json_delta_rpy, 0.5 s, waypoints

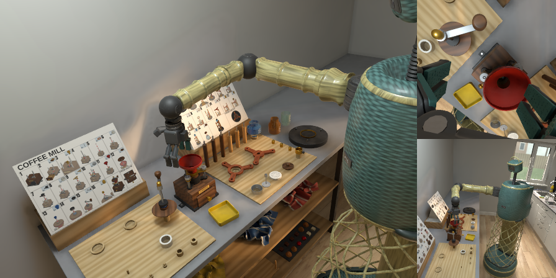R 783 -225 254, 2 -1 -100, -35 -94 0, 112. Base. Camera 585 813 968, 6 -85 -52, -99 0 -11

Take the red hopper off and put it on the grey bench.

{"arm": {"position": {"x": -35.1, "y": -42.4, "z": -10.1}, "rotation": {"roll": 0.2, "pitch": 0.5, "yaw": -12.1}}}
